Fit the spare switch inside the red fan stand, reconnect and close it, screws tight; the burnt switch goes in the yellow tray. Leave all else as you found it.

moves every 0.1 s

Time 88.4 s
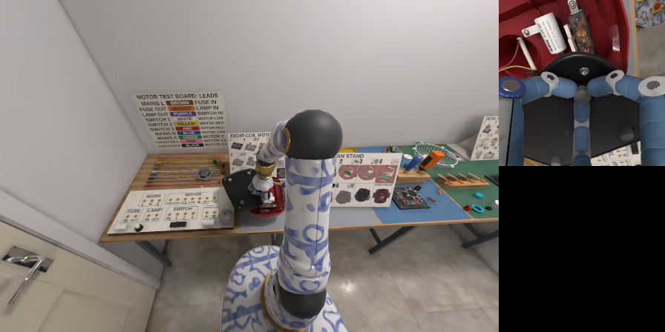C545 R511663365497600502432499427014t500486632i514507633m487507633e525540309 E485545

R458499511500481501500
R458500511500481501500
R457499512501480501500e484509512
R456499513501480501500
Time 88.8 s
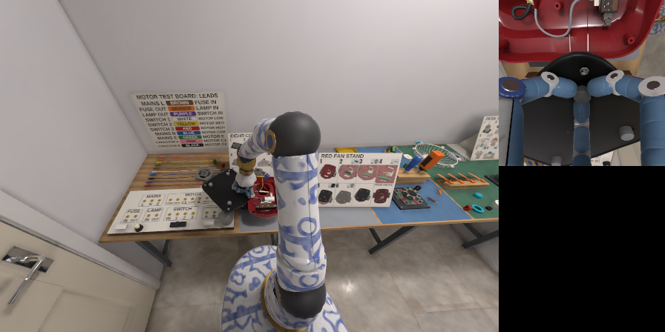C545 R492663370497600501456499410014t500486632i514507633m487507633e519543314 E485545

R454499512501480501500
R454500513501481501500
R453499513500481501500
R452500512500481500500
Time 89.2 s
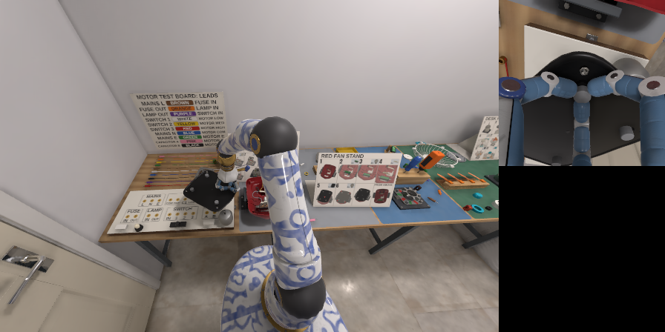C545 R472663376497600499484499401014t500485632i514507633m487507633e511549321 E485545

R452504512501481500500
R453509511501482501500
R456517511501483502500
R458524510500484501500i480491485
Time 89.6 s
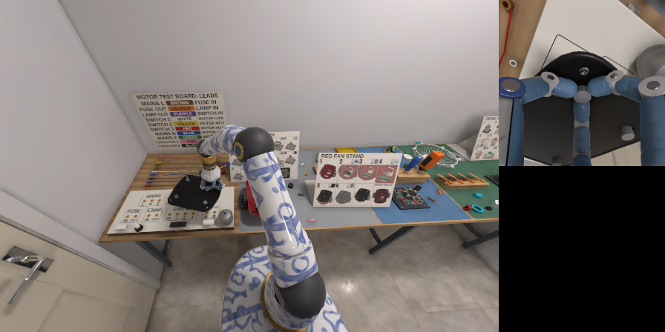C545 R452669381497600499511499401014t500485632i514507633m487507633e502560329 E485545

R460527509500485501500
R463526508501487501500
R473520506501490501500
R483512504501494501500
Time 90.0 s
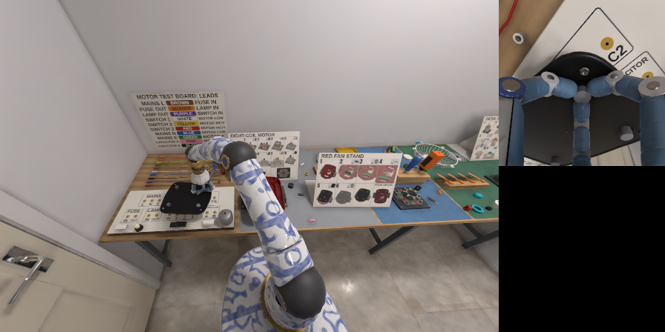C545 R438678383498600498528499404014t500486632i514507633m487507633e492575335 E485545

R492505502501497501500
R498501500
hold
R501499500500500501500
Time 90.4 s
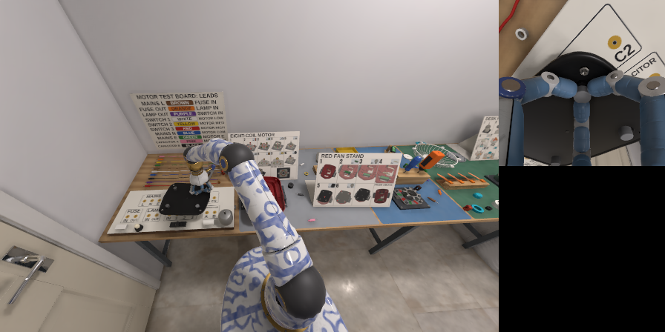C545 R437679384497600499530499404014t500486632i514507633m487507633e490577335 E485545

hold
R500500500
R500504500
R500509500
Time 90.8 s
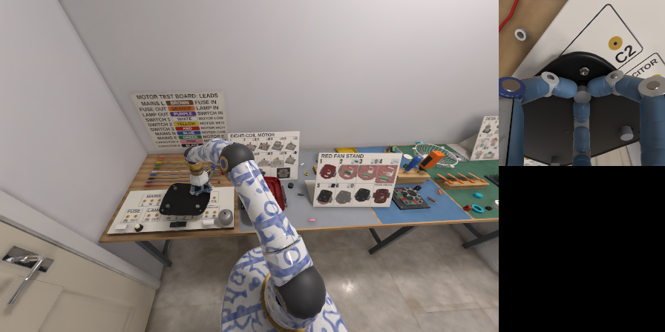C545 R437681384497600499530500405014t500486632i514507633m487507633e491577335 E485545

R500516501499501501500
R500521500
R500519500
R500514500
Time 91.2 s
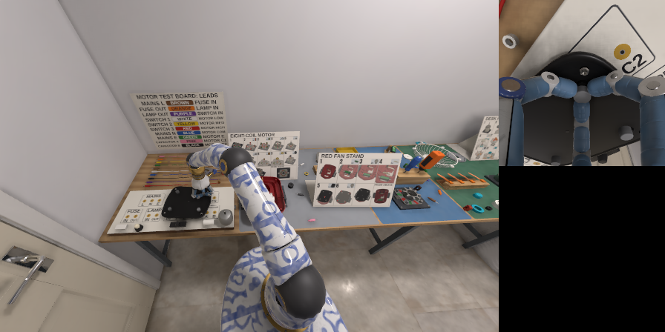C545 R437688384497600498529499404014t500486632i514507633m487507633e490582337 E485545

R500509500
R500507500500500500500
R500504500501500499500
R500503500
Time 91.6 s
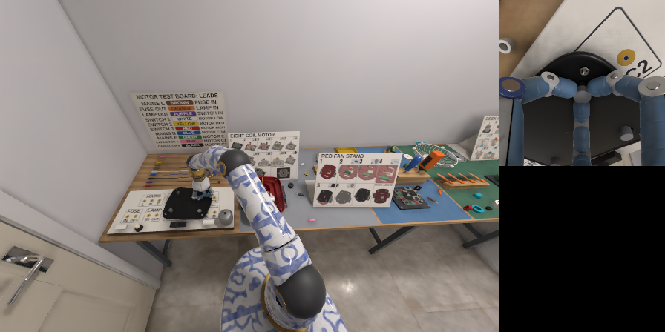C545 R437692384498600499529499404014t500486632i514507633m487507633e488584338 E485545

R500501500501500499500
R500500500501500498500
hold
hold
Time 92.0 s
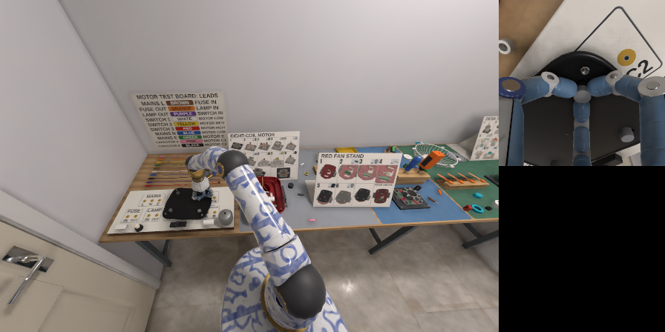C545 R437692384500600499529500404014t500485632i514507633m487507633e487585337 E485545

R501500500501500500500
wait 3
Rt500510493i484494489m514492489
Rt500503498i494498497m505497497
Rt500499500i501500500m499500500
Rt500498500i501501500m499501500
Rt500498500i502501500m498501500
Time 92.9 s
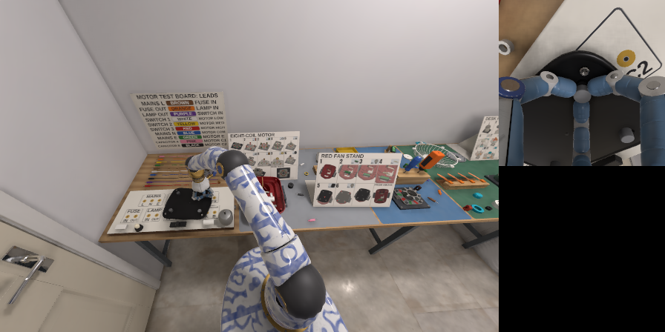C545 R437692384500600500529500404017t500484633i515508633m486508633e487584337 E485545

Rt500497500i502502500m498501500
R500500500t500495500i505503500m495503500
Rt500494500m495503500
hold
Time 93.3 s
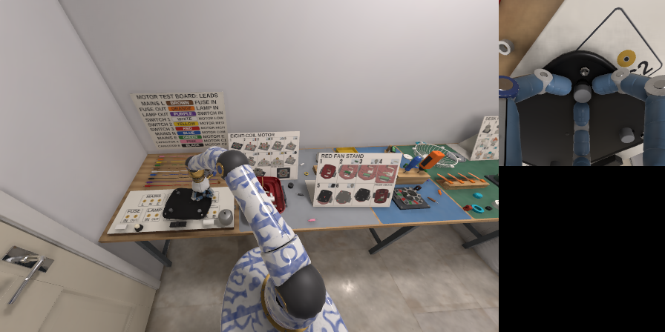C545 R437692384500600500529500404027t500478633i519510633m481510633e487584337 E485545

hold
hold
Ri500501499
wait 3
R500495500
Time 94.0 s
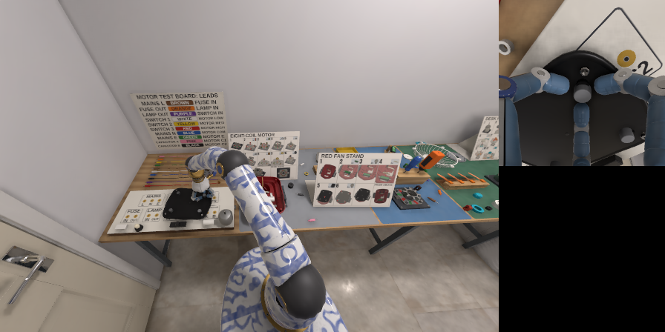C545 R437692384500600500529500404030t500477633i520512632m480511633e487584337 E485545

R500490500
R501481499500502500500
R501472499500504500500t500503500i498499500m503499499e501482492
R503463499500512500500t500505500i496497500m505498499
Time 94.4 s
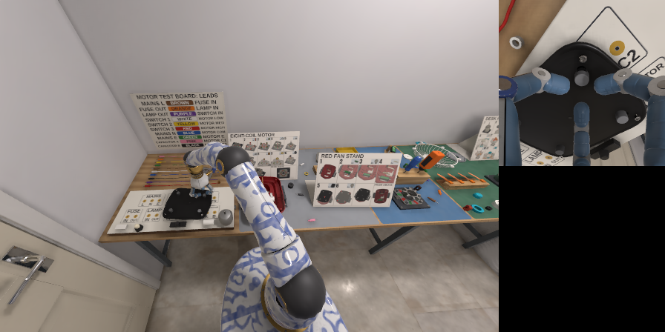C545 R437683384499600501524501403027t500478633i519511632m481511633e488579335 E485545

R505457498500520500500t500505500m505498500
R514460496500527500500t500499500i500499500m501500500
R522466494500532501500t500503498i495497497m505497497
R534477491500535501500t500501500i498499500m501499500
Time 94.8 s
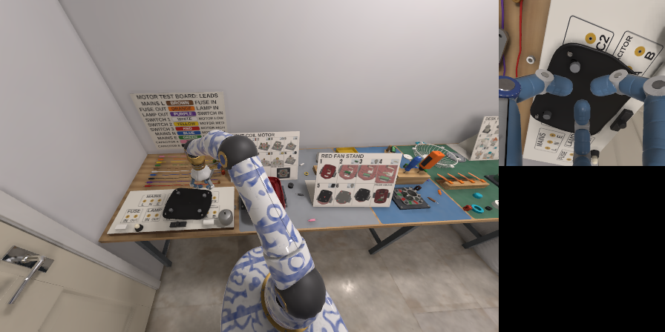C545 R444667382498600502482502402019t500482632i515508631m486509631e492566328 E485545

R544488488500535501500t500503498i495498497m505497497
R550494487500534501500t500507496i490495494m510494494
R552496487500534501500t500501500i499500500m501499500
R551497486500534501500t500499502i503502503m496502503
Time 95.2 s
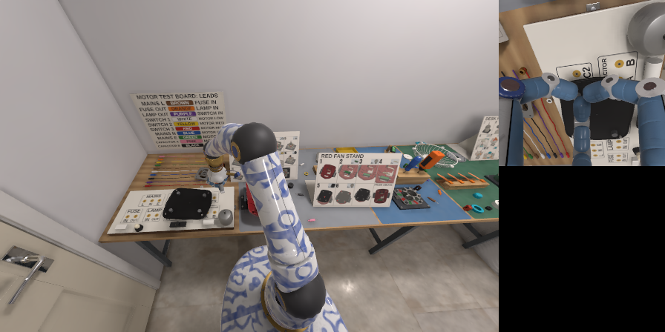C545 R465664377498600504435502424008t500486630i510506629m491505629e501552320 E485545

R551497486500535501500
R552497486500535500500
R552497487500534500500
R551499487500534501500e512487483
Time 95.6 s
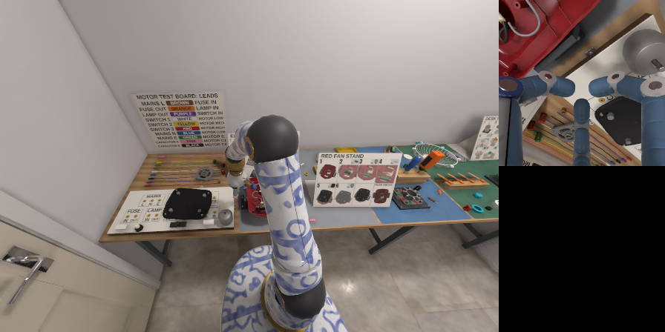C545 R488663371499600506406501466017t500483632i514509632m486508632e509544312 E485545

R551502487500534502500
R551504486501534502500
R550506487501534502500
R546509488500533502500
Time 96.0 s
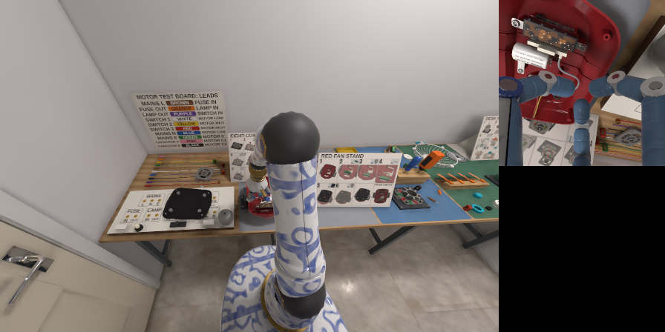C545 R509665365498600508402497517017t500483632i514509632m486508632e515540307 E485545

R541511489500530502500
R530511493500522501500
R518509496500514500500
R507505498500506500500
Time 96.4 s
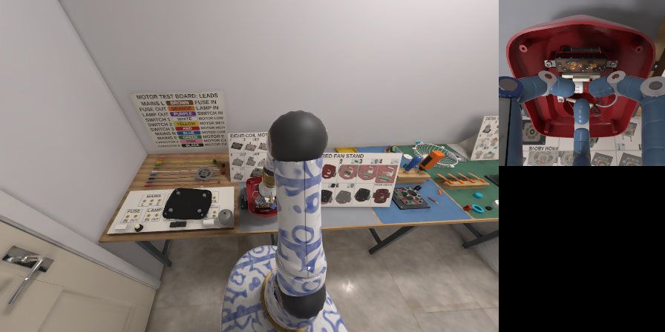C545 R520669362499600509410495544017t500483632i514509632m486508632e519540308 E485545

hold
hold
R500500500
hold
R500503502
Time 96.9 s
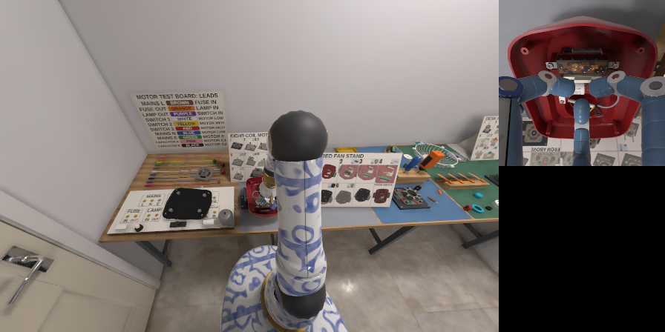C545 R521669362499600509411495545017t500483632i514509632m486508632e519540308 E485545

R500507504
R499513506
R499517507
R499518506
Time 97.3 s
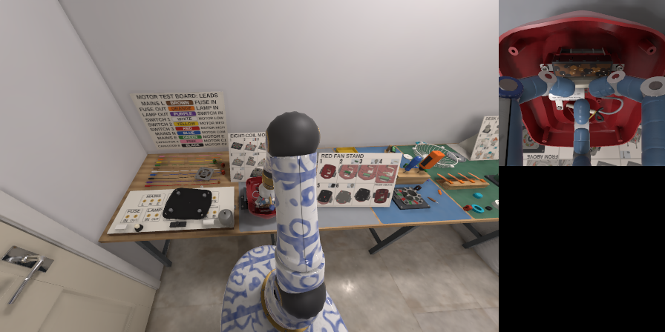C545 R521675365499600508411495545017t500483632i514509632m486508632e518543314 E485545

R500515505500501500500
R500512502
R500510500
R500507500
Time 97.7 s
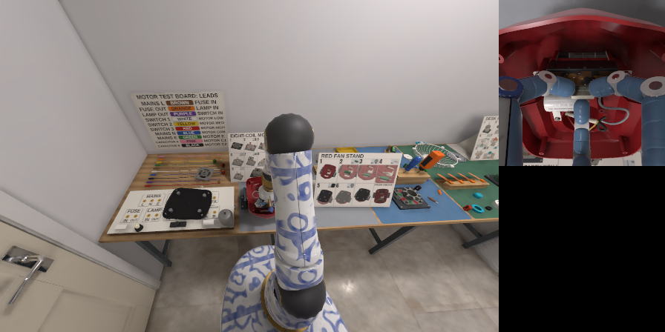C545 R520681365499600508411495546017t500483632i514509632m486508632e518547319 E485545

R500504500
R500502500
hold
Rt500503500i498499500m502499500
Rt500505500i496497500m504498500
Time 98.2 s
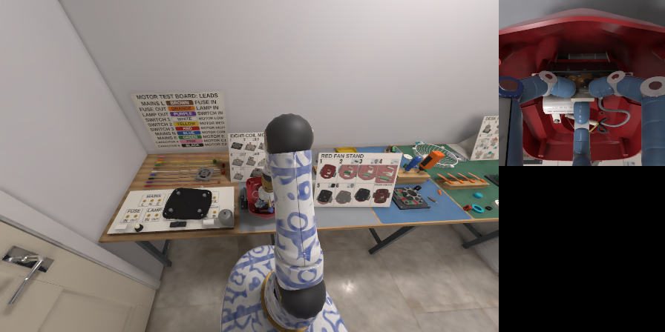C545 R520681366499600509411495546017t500484632i514509632m486508632e518547320 E485545

hold
Rt500504500i496498500m504498500
Rt500499500i496498500m500500501
Ri496498500
Ri496498500m499500499
Ri495498500
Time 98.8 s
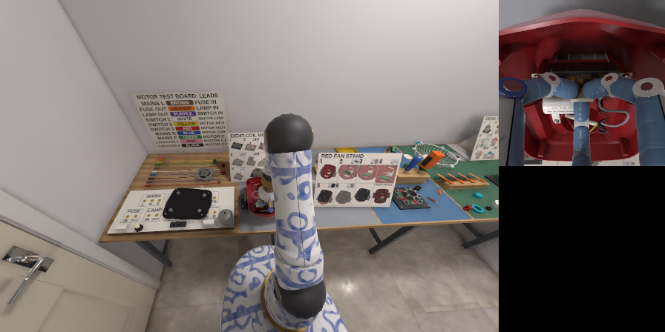C545 R520681365499600509411495546009t500487632i510505633m488507633e518547320 E485545

Ri495498500
Rt500500501i495498500m501500500
Rt500502499i496499497m504498498
Rt500507496i490495492m511494493
Rt500512492i484492485m516491487
Rt500511492i482492484m517491485
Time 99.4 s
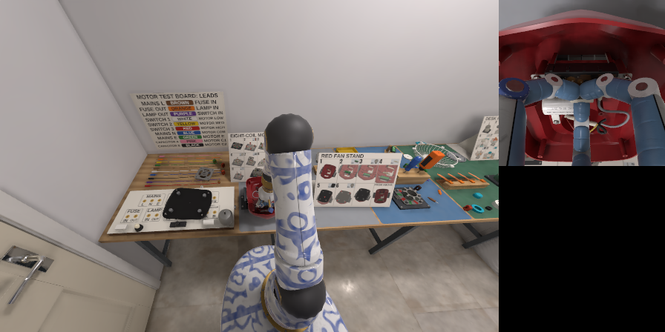C545 R520681365499600508411495546003t500490631i506501631m489506632e518547320 E485545

Rt500511493i483493486m517490486
Rm517489486
Ri484494487
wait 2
R500499501
R500498501
R500496501
R500494501
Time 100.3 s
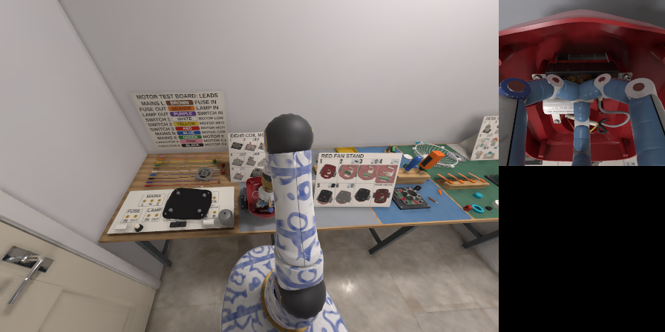C545 R520680365499600508411496546002t500490631i506500632m489506632e518547319 E485545

R500492501t500511492i483494485m517489485
R500493501
R500491500t500509493i485495487m515490487
R500489499t500507495i488496490m512491490
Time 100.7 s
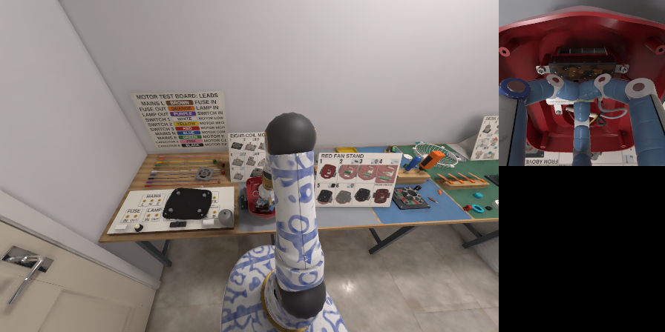C545 R520677366499600509411495546002t500490631i506500632m489506632e518545317 E485545

R500490499
R500492500
hold
R500498500
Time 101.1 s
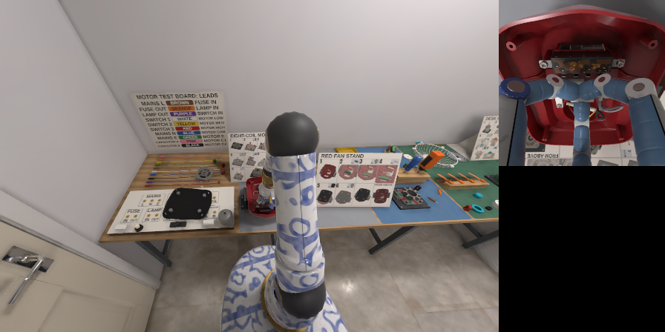C545 R520674366499600509411495546002t500490631i506500632m489506632e518543314 E485545

hold
hold
R503500503499498500500
R506500507499497500500
R510500514498495499500
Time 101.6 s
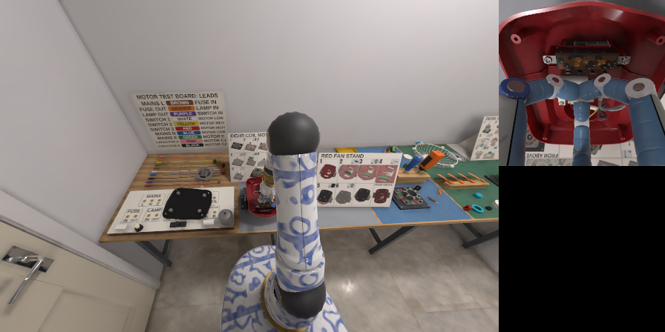C545 R522674368499600507410496543002t500490631i506500632m489506632e519544315 E485545

R513501518496493499500
R515501521496492499500
R515501520496493499500
R512504516497495500500
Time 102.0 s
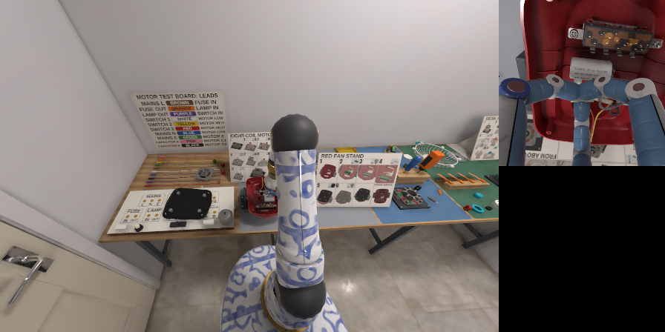C545 R528675376500600501406500533002t500490631i506500632m489506632e522548322 E485545

R508507511499496500500
R504508505
R501508501e496505506
R499507500
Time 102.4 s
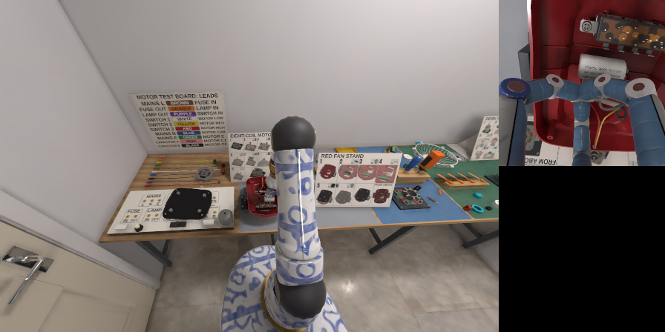C545 R530679378500600500405500531002t500490631i506500632m489506632e522552326 E485545

R500506500
R500505500
hold
hold
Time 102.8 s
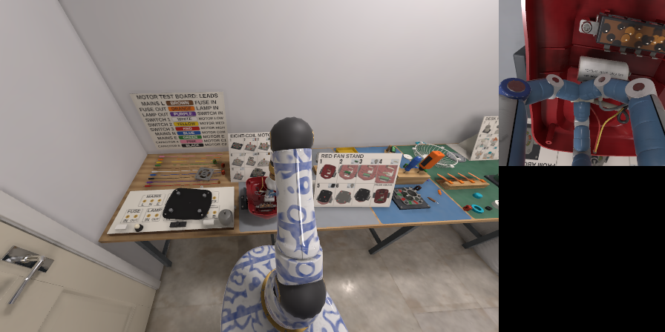C545 R530680378500600500405500531002t500490631i506500632m489506632e522553327 E485545

hold
R500500500
R500501500
hold
Ri487496489m513491489
Rt500509494i486495488m515490488
Rt500510493i484494486m516489486
Rt500511492i483494485m517489485
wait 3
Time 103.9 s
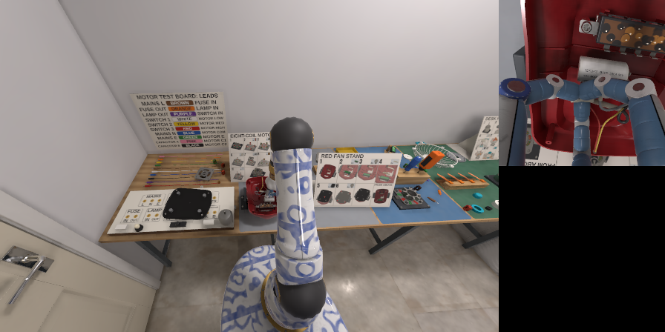C545 R530680378500600501405500531002t500490631i506500631m489506632e522553327 E485545

R500500500499500500500t500508494i487495489m513491489
Rt500503498i495498497m505497497
Rt500499500i501500500m500500501
Ri501501500m499501500
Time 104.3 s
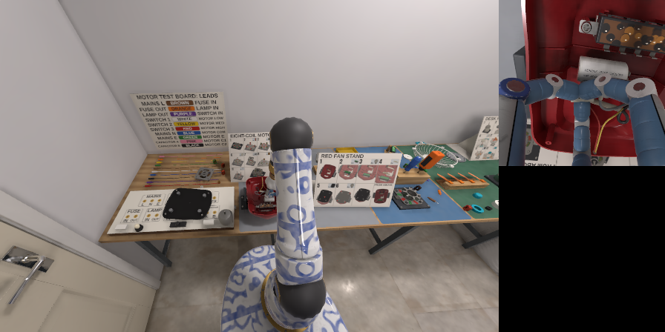C545 R530680378500600500405500531004t500489631i507500632m489507632e522553327 E485545

Rt500498500i502501500m498501500
Rt500498500i502501500m498501500
Rt500494500i506504500m495503500
Rt500494501i509508500m493504500
